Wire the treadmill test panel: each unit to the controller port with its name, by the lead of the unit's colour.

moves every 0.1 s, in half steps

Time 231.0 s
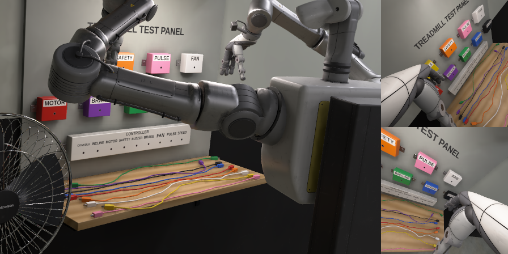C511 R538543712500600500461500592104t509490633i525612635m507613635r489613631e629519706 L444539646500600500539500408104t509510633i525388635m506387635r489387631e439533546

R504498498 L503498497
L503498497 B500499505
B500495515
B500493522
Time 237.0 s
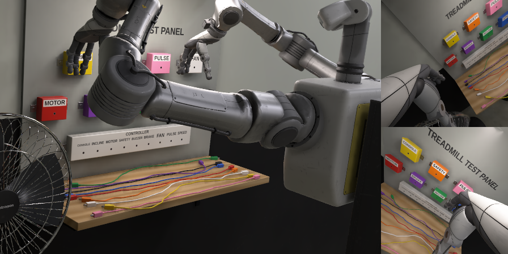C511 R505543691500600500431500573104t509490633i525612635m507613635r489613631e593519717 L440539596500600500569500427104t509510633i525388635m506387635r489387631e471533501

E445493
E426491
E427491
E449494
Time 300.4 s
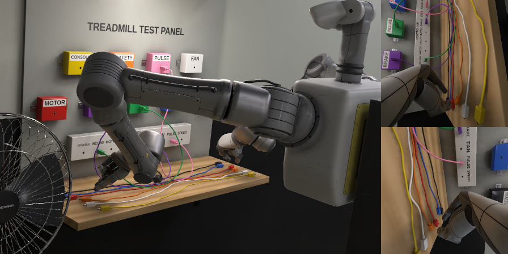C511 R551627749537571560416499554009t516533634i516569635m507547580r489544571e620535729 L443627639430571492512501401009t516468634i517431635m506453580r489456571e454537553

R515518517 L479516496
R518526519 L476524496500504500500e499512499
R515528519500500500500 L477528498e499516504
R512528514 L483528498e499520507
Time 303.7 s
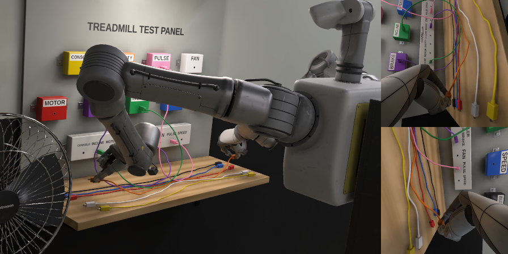C511 R550620745532571563411499546001t516537634i518561635m507548567r489547560e623532729 L442619640430571499504503400000t517462633i518439635m507452568r489454560e455532548

R468418429500468500500e501444490 L534396496508522497500t504474489
R460420420500464500500t502516494i502485494e497450489 L535388498508524497500t504474489
R448432415500462500500t503519493i503482493e484460488 L537388502510524498500t504474489
R440448413500460500500t503522492i504480492e469468487 L540390507511526497500t504474489
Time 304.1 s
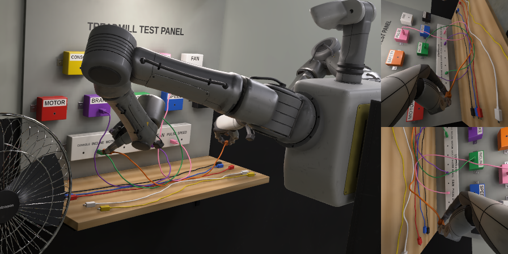C511 R539605729514571569402499521001t516538634i518561635m507548567r489547560e622521727 L449596641432572516486510401000t517462633i518439635m507452568r489454560e459521534

R432462411499460499500t503524491i504477490e456480486 L544392514510528495500t504474489
R425476410499458499500t504526489i503474487e447490486 L549394524510528495500t504474489
R422486410500456500500t504527488i501472486e444496486 L553400534511528497500t504474489
R421490412500456500500t504527488e443500485 L558406544511530497500t504474489
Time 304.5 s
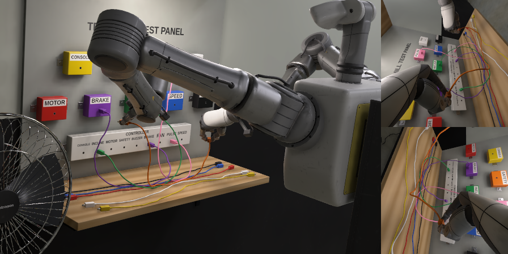C511 R522600710493570571400500490000t517538634i518561635m507548567r489547560e612517724 L460575647440572535467518407000t517462633i518439635m507452568r489454560e464512526

R420494413499456501500t504527488i505473487e442504483 L559412551511530497500t504474489
R420494416499458501500t504527489e444504483 L562418556511530497500t504474489
R418494417499458501500t504527489e444506480 L561420561511528497500t504474489
R416496420499458501500t504527489e443510479 L560424565510528495500t504474489
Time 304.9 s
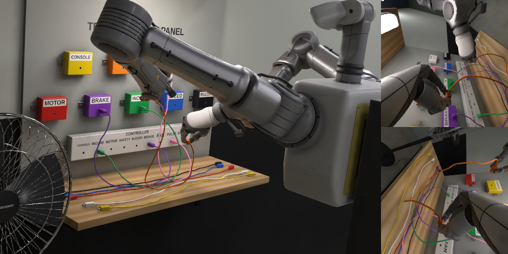C511 R504599692472570566408500461000t517538634i518561635m507548567r489547560e600517719 L472558660451570552449525418000t517462633i518439635m507452568r489454560e465506530

R406502436499458501500t504527488e444518480 L546424574511528497500
R398514462499460501500e447532483 L525432584511526497500
R395528497497462500500 L496448592510524495500
R402538534497466500500 L463464594508522497500
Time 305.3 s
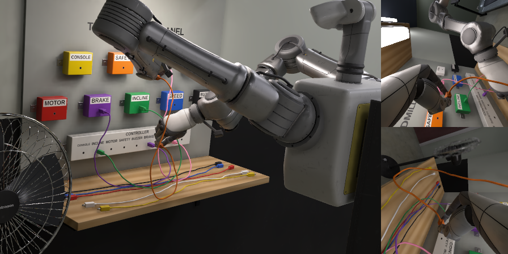C511 R484602684458571557420501440000t517539633i518561635m507548567r489547560e588522715 L477546676462567563437531429000t517462633i518439635m507452568r489454560e464503543

R415540558499472501500 L444480588507518498500
R431538567499484501500 L441492574506510500500
R446532560500492503500 L446496557
R460524548500498503500 L459496541503500500500
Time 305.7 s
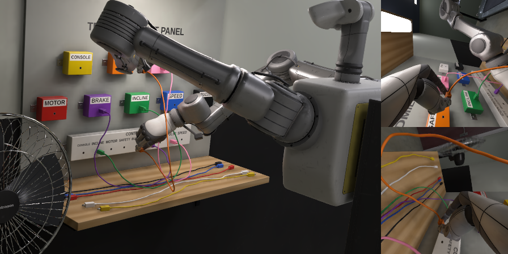C511 R466611697450571550430501429000t517539633i518561635m507548567r489547560e584534715 L463543694468566568431534436000t517462633i518439635m507452568r489454560e461507556

R475516532 L474496528
R489508517 L488498513
R499502507t504524490i504476489 L499498504
Rt503516495i502484494m500501500
